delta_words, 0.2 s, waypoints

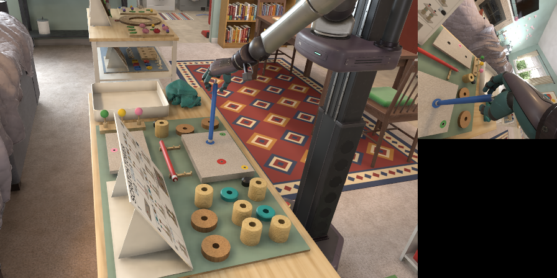R 62 495 1204, -8 90 42, -99 -12 7, 30, tips 14 25 125, 24 69 125, 7 70 125, -10 40 66, -22 39 60. Base. Camera 773, 4 51 86, 100 -8 0

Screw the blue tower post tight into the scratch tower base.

R up 1 near 1 tipaway 16 ccw 11 tipleft 1 close 1t500500500i500500500m500500500r500500500l500500500 B500500500
